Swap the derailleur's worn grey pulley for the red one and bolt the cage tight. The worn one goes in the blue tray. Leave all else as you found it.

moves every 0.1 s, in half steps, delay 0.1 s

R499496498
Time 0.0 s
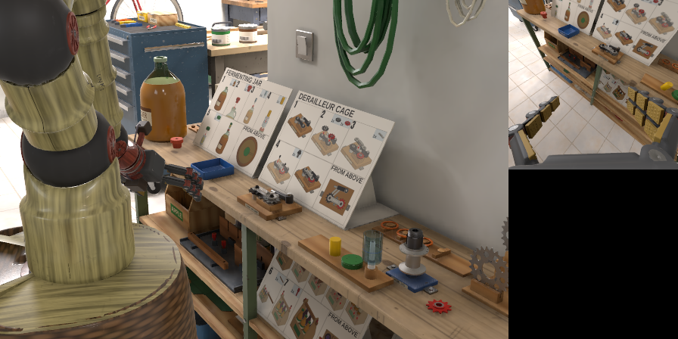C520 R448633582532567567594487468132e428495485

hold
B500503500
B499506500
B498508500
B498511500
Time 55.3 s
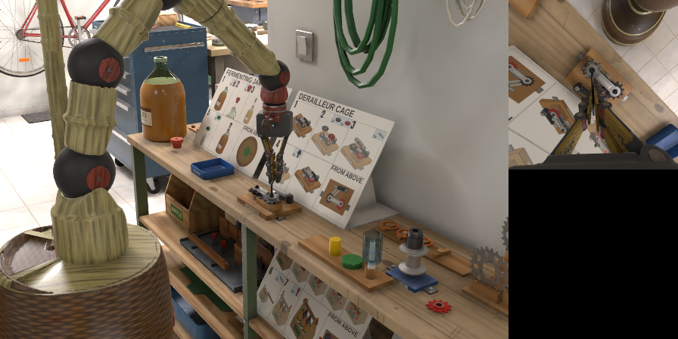C520 R506653662501600500400501507003e442520605

R456496486499400503500
R459496481499402503500
R462496473499402503500
R467496468499402503500
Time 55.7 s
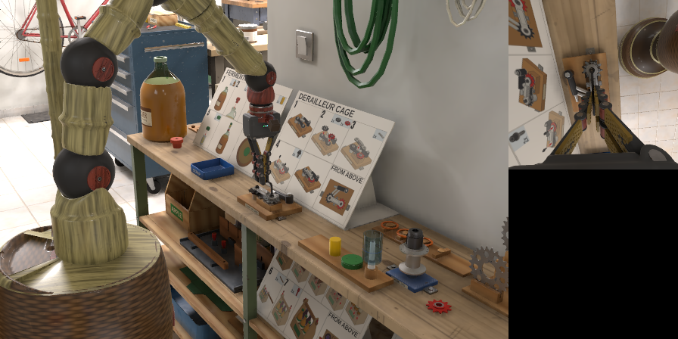C520 R497653659501600500419501442003e437518602

R473494463497400503500
R478496459496400501500
R486496456498400501500
R492496456498404501500
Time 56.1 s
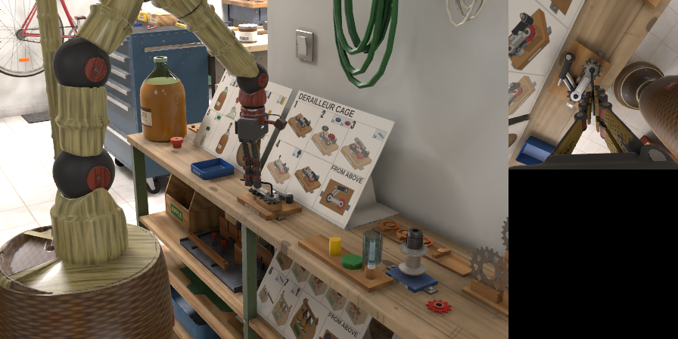C520 R493653652501600500475500403003e433515597

R501494461498414501500
R503496467498428501500
R504496475498446501500
R503496484497464499500
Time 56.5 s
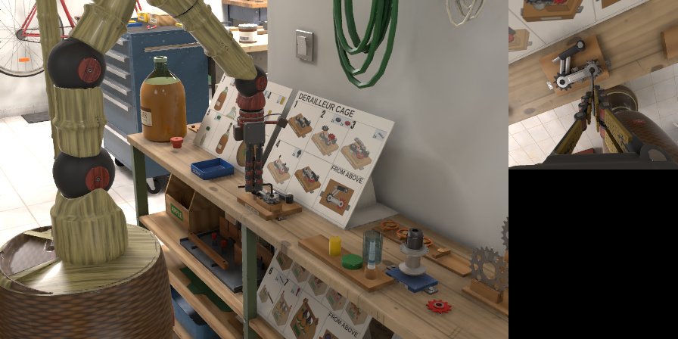C520 R493653645500600500531500405003e433514594

R501496491497482499500
hold
hold
hold
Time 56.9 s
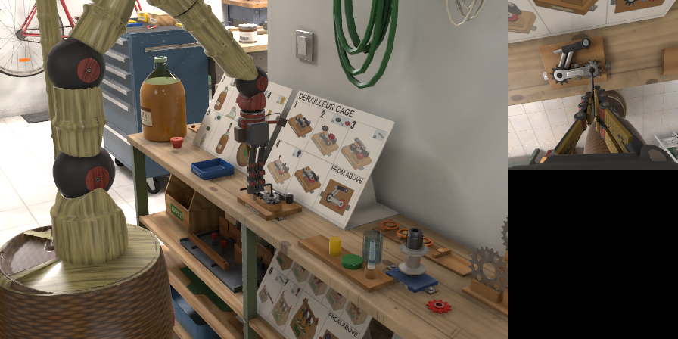C520 R493653644501600499542499409003e432514593

hold
R496496501500510500500
R494494507500520500500
R495490504500518500500
R496488501
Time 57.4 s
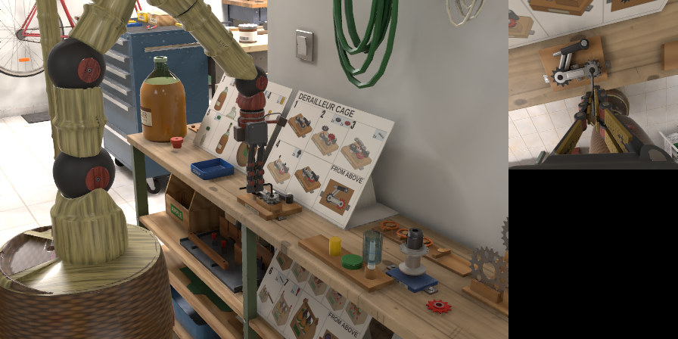C520 R493652645501600499533498406003e432514594

R497486499503502501500
R499488498502502499500
R499492503500512500500
R496496508500524500500
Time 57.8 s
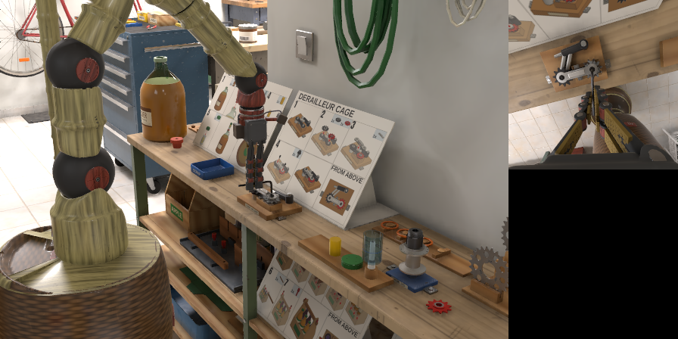C520 R493651645500600499530499404003e432514593

R496498518500542500500
R496498525502558499500
R499496532502578499500
R503496537502594499500
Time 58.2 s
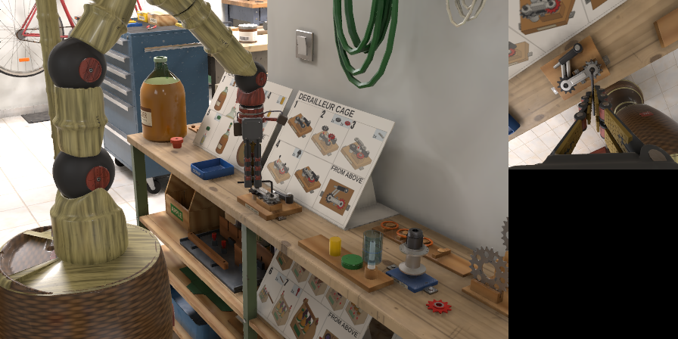C520 R492651650500600499491499400003e433515596

R513496540500606500500
R520498537500610500500
R529498532502610499500
R535496525502610499500
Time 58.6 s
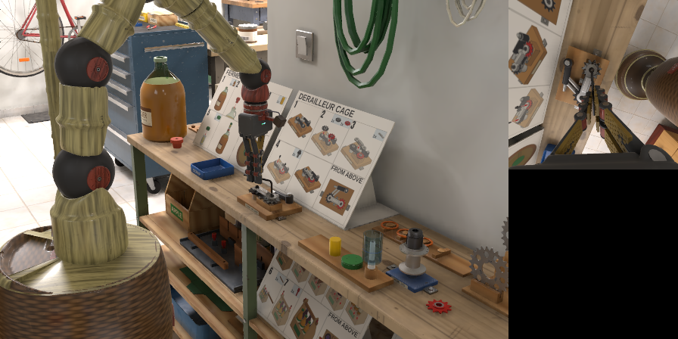C520 R496651658499600499426499432003e437517601

R540496517502610499500
R544496509501612497500
R545496500501612497500
R544496492501610497500
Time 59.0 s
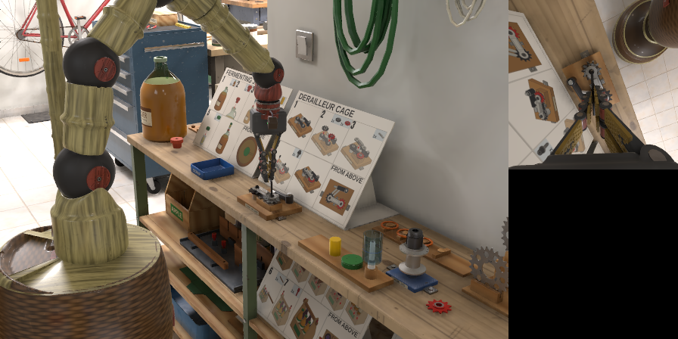C520 R505651661499600500400499503003e442520604

R544496481502610499500
R542496476502610499500
R537496467500612500500
R528496460499612498500
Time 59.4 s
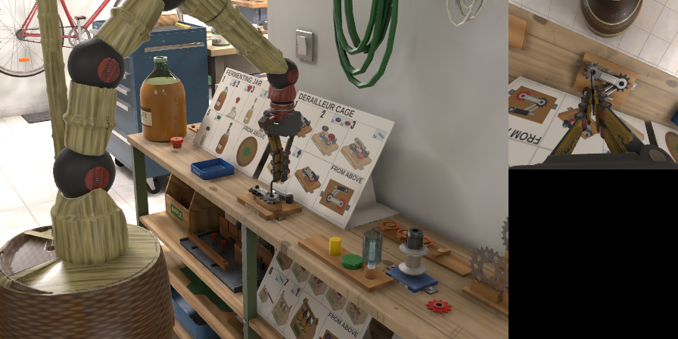C520 R514651657499600501430499571003e447521603

R521496454499610498500
R513496450499610498500
R504496447500610500500
R496498448500612500500
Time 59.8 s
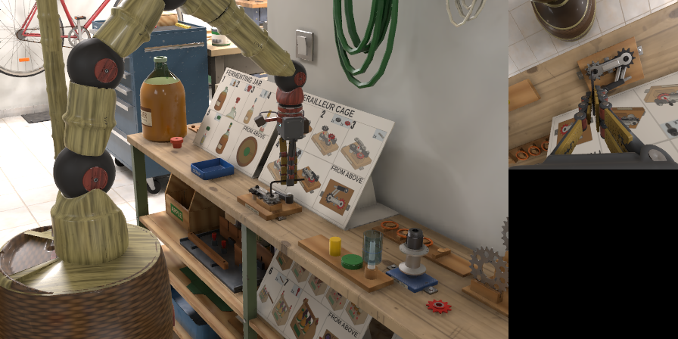C520 R517651647499600501499499600003e447520599

R488496449502610499500
R478496453499610498500
R469496456499610498500
R463496463500610500500
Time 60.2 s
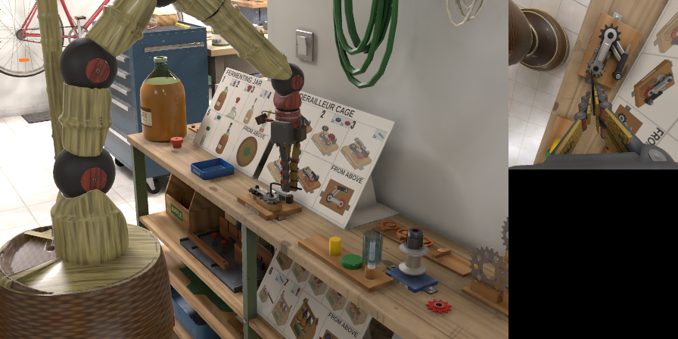C520 R514651638501600501569499572003e442518593

R460496472500608500500
R458496479500604500500
R462498489500590500500
R466498494500574500500
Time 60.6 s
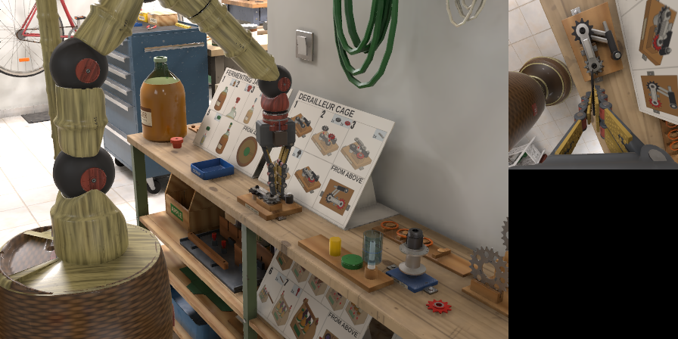C520 R506651634501600500599499510003e437515590

R473498497501554502500
R482496498501538502500
R491496499500520500500
R497496499500508500500
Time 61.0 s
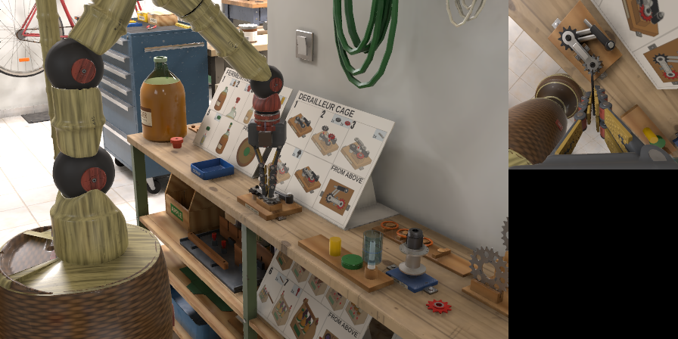C520 R502651634500600500598500481003e435514589

hold
hold
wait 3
R497498499
R498498505500502500500
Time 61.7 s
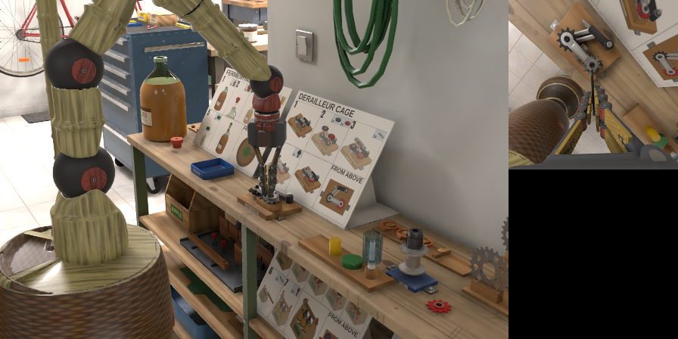C520 R502651634500600500598500481003e435515590

R499500509
R500500511500502500500
R499500509502504499500
hold
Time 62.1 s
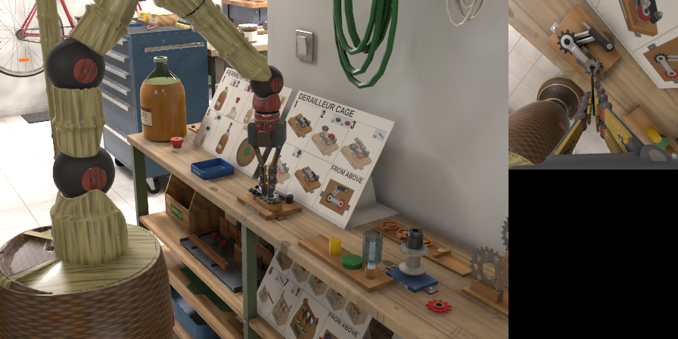C520 R502652636500600500598500479003e436515591

R498498501
hold
R499500498
R499500498
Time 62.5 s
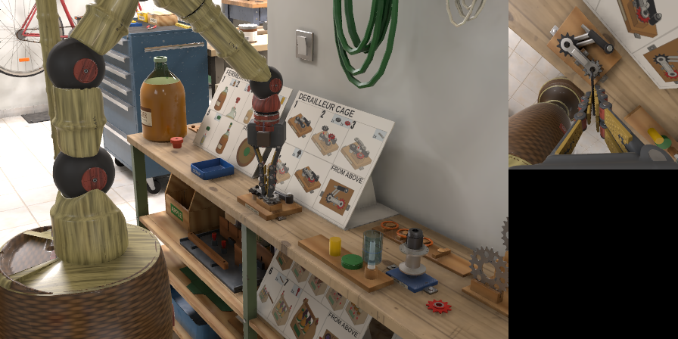C520 R502652636500600500598500478003e436515591

hold
R497500499
R497502499
hold
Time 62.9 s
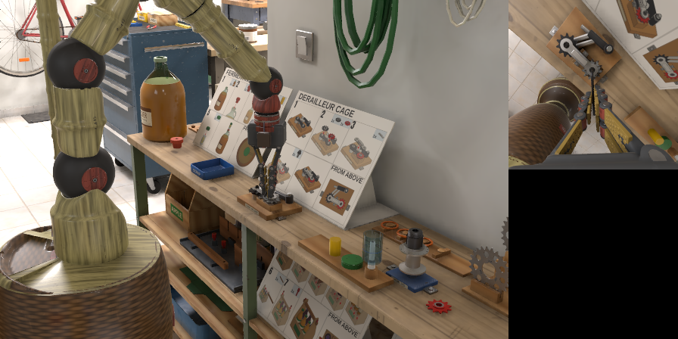C520 R502652637501600501598499478003e436515591

hold
hold
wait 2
R503496497500488500500
R509496497500476500500
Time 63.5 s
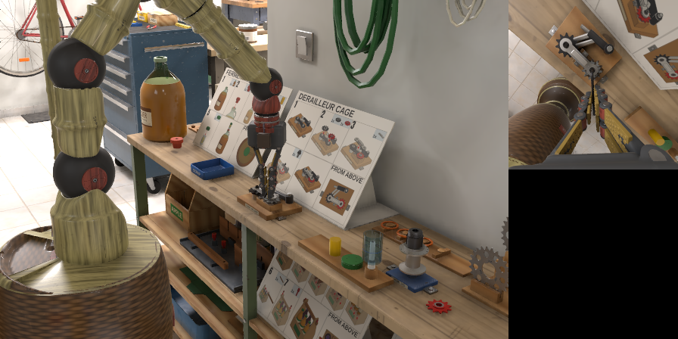C520 R502653637501600500598499478003e436515591

R518496496500458500500
R523496498500442500500
R531498503500424500500
R535498508500412500500
